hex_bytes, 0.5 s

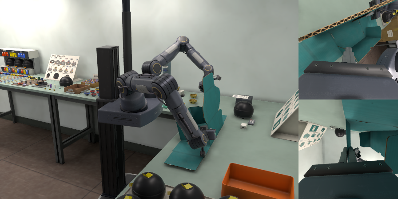R 321 603 1328, 44 17 88, -89 22 41, 6. L 359 528 1625, -17 73 -66, -78 -51 -37, 0. Base. Camera 1475, 0 30 95, 100 1 0

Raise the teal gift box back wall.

81C6BE80C763806AC2FFF7E966B7805C2962452FEE800800800
